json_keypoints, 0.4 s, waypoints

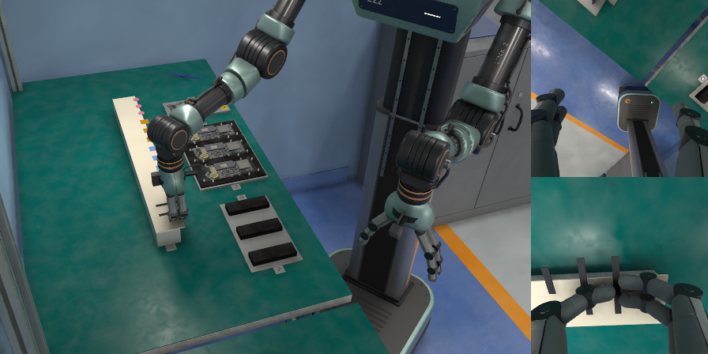R 548 -332 41, 0 0 -100, 58 82 0, 3, tips 0 -13 129, 12 7 130, -12 7 130. L 514 216 202, 0 0 -100, 0 -100 0, 126, tips 0 75 145, 12 -74 147, -12 -74 147. Base. Camera 1338 431 1004, -67 -42 -61, -56 83 4
{"right": {"points": [548.3, -331.3, 160.7, 541.4, -341.0, 40.7, 554.7, -322.1, 40.6], "thumb": [0.0, -13.3, 128.8], "index": [11.5, 7.2, 130.0], "middle": [-11.5, 6.7, 130.0]}, "left": {"points": [514.4, 216.1, 322.2, 514.2, 143.1, 202.2, 514.2, 289.2, 202.2], "thumb": [0.0, 75.1, 145.4], "index": [11.5, -74.1, 146.5], "middle": [-11.5, -74.1, 146.5]}, "base": [0.0, 0.0, 0.000]}

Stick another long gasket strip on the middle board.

{"right": {"points": [546.5, -331.6, 158.9, 541.4, -339.8, 38.8, 553.0, -323.4, 38.9], "thumb": [0.0, -9.8, 128.0], "index": [11.5, 6.1, 129.4], "middle": [-11.5, 5.0, 129.3]}, "left": {"points": [514.4, 216.1, 322.2, 514.3, 143.1, 202.2, 514.3, 289.2, 202.3]}, "base": [-0.1, 0.8, 0.000]}
